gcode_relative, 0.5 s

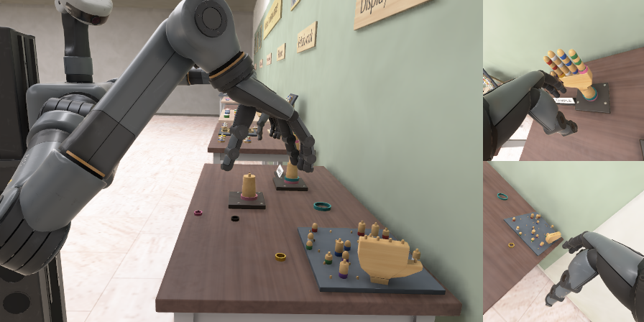R 394 -461 1029, 1 5 -100, 100 2 1, 96, tips 17 -13 122, 29 106 123, 6 107 125, -18 107 121. L 659 296 942, 0 -1 -100, -93 -38 0, 67, tips 17 -4 123, 27 -88 124, 6 -88 125, -16 -88 121. Base. Camera 223 -974 1156, 24 94 -23, 97 -25 3

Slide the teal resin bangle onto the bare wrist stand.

T1 G91 G1 X57.8 Y56.2 Z-13.0 A7.4 B-0.5 C3.8 S96.0
T2 G91 G1 X0.0 Y0.0 Z0.0 A0.0 B0.0 C0.0 S67.6
